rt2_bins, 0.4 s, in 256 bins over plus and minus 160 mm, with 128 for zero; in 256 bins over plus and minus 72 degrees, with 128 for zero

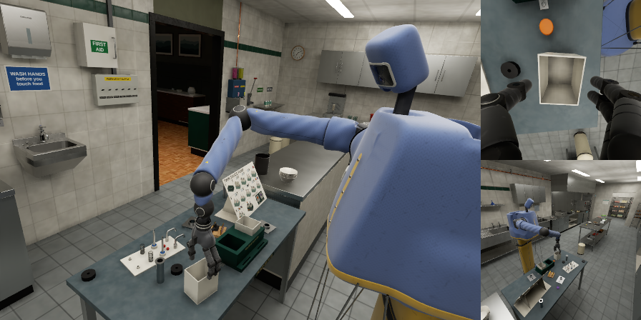R 622 52 146, 0 0 -100, -91 41 0, 107, tips 0 -66 177, 15 64 178, -15 64 178. Base. Camera 250 842 921, 28 -90 -34, -94 -32 8

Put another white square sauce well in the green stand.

0 129 128 109 127 128 128 75 128 128 128 128 128 128 128 128 128 128 128 128
